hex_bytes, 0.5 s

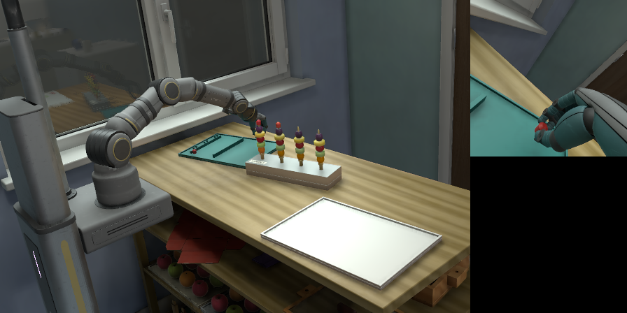R 6 690 1937, -4 98 20, 73 -11 67, 7, tips 12 30 104, 20 50 105, 5 48 105. Base. Camera 746, -5 37 93, 99 12 0

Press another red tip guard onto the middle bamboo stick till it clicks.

41969D3FB7C77DE976FFF800800800800800800800800800800800800
